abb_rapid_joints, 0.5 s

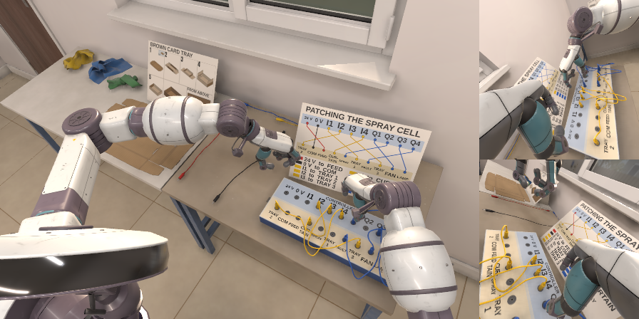R joints 67 46 -36 104 68 -70 -8, 739 -203 124, -3 6 -100, 71 70 3, 49, tips 21 11 153, 21 105 155, 9 55 93. L joints 109 46 -82 111 77 -56 16, 702 36 226, -3 -4 -100, -62 78 -1, 14, tips 24 -33 134, 26 -81 135, 9 -55 93. Torso joints 422. Base. Camera 165 -299 1084, 46 43 -78, 54 -83 -14
T_ROB_R: MoveAbsJ [66.9,45.9,-35.7,103.5,67.8,-69.7,-7.6], vmax, fine, tool0;
T_ROB_R: g_MoveTo 48.9;
T_ROB_R: Set_thumb [21.5,10.5,153.4];
T_ROB_R: Set_index [20.8,105.0,154.6];
T_ROB_R: Set_middle [8.6,54.7,92.6];
T_ROB_L: MoveAbsJ [108.8,45.9,-82.3,111.0,76.7,-55.9,16.0], vmax, fine, tool0;
T_ROB_L: g_MoveTo 14.1;
T_ROB_L: Set_thumb [24.1,-33.1,133.6];
T_ROB_L: Set_index [25.8,-80.7,135.4];
T_ROB_L: Set_middle [8.6,-54.5,92.7];
Set_torso [421.6];
Set_base [0.0,0.0,0.0];

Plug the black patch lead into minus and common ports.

T_ROB_R: MoveAbsJ [72.6,48.5,-32.5,105.0,73.6,-76.6,-6.5], vmax, fine, tool0;
T_ROB_R: g_MoveTo 49.0;
T_ROB_R: Set_thumb [21.4,10.4,153.4];
T_ROB_R: Set_middle [8.6,54.6,92.2];
T_ROB_L: MoveAbsJ [106.2,55.5,-82.3,108.8,83.9,-52.5,-8.4], vmax, fine, tool0;
T_ROB_L: g_MoveTo 11.6;
T_ROB_L: Set_thumb [24.1,-35.1,133.1];
T_ROB_L: Set_index [25.9,-78.6,134.8];
T_ROB_L: Set_middle [8.6,-54.5,92.1];
Set_torso [422.4];
Set_base [0.0,-0.1,0.0];
